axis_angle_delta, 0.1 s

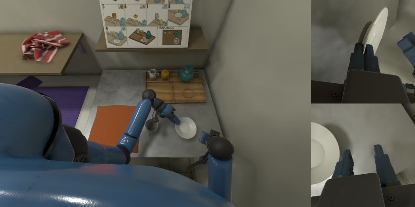R 381 -161 95, 50 -4 -87, -8 -100 0, 36. L 423 6 69, -13 -79 -60, -10 -59 80, 5. Base. Head 19 57. Camera 96 23 738, 51 18 -84, 32 -95 0

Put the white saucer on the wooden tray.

right position: 0.0 0.0 0.0
left position: 1.2 0.1 0.2; rotation: -0.23 -0.08 0.97 2.1; gripper: 0.1
base: 0.0 0.0 0.0
head: -0.1 0.0
